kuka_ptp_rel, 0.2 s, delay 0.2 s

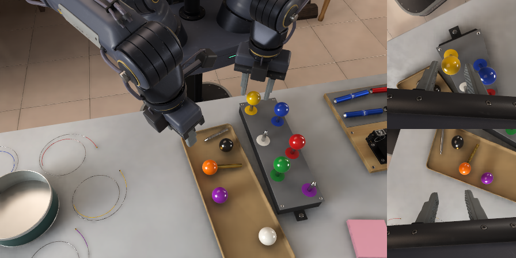R joints 33 41 55 75 -39 88 -89, 518 -237 165, -9 20 -98, 93 37 -1, 45. L joints -5 48 43 94 -48 72 -151, 428 -16 102, 0 0 -100, 62 78 0, 45. Torso joints 428. Camera 870 -350 664, -56 22 -80, 37 93 0

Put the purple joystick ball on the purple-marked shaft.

R: PTP_REL {A1 -4.81, A2 6.16, A3 -2.77, A4 -7.37, A5 -2.69, A6 -0.05, A7 -1.24}
L: PTP_REL {A1 2.44, A2 -3.20, A3 -0.35, A4 1.65, A5 1.54, A6 -0.32, A7 2.40}
